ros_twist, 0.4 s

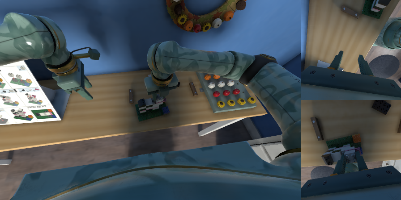R 396 -77 118, 0 0 -100, 14 -99 0, 30. L 421 195 181, 0 0 -100, -99 -16 0, 47. Base. Camera 166 -9 529, 47 -6 -88, -13 -99 0

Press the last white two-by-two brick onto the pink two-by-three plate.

right_twist: {linear: {x: 0.000, y: 0.000, z: -0.026}, angular: {x: 0.00, y: 0.00, z: 0.00}}
right_gripper: {position: 0.000}
left_twist: {linear: {x: 0.000, y: 0.000, z: 0.000}, angular: {x: 0.00, y: 0.00, z: 0.00}}
left_gripper: {position: 0.047}
cmd_vel: {linear: {x: 0.000, y: 0.000}, angular: {z: 0.000}}
